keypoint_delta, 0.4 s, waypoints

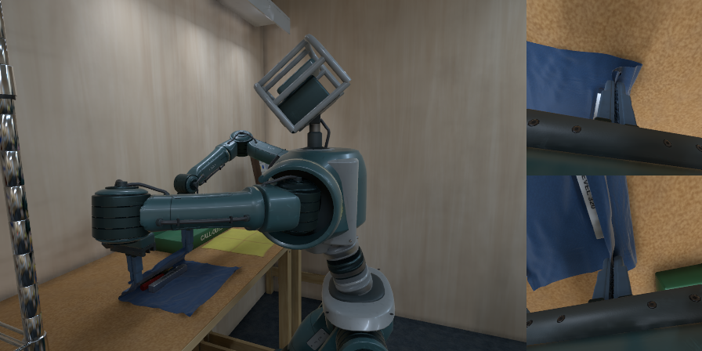R -251 373 975, -3 100 -4, -92 -1 40, 3. L -338 374 776, 2 100 4, -92 0 40, 3. Base. Camera 434, 0 14 99, 100 2 0

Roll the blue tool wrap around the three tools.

R532521486505500497497500501 L533521485496501502505501499 B500500500
